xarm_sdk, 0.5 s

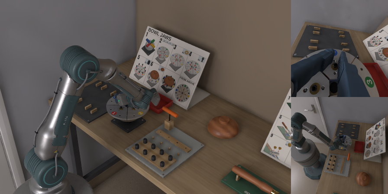R 523 -224 115, 74 45 -50, 53 -85 1, 14. Base. Camera -977 -443 1202, 81 6 -59, 6 -100 -1
arm.set_servo_cartesian([522.9, -224.0, 114.8, 178.9, -60.1, 32.8])
arm.set_gripper_position(131)
base.move(0.0, 0.0, 0.0)

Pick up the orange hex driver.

arm.set_servo_cartesian([514.7, -252.0, 141.1, 177.1, -46.3, 56.9])
arm.set_gripper_position(282)
base.move(0.2, 0.0, 0.0)
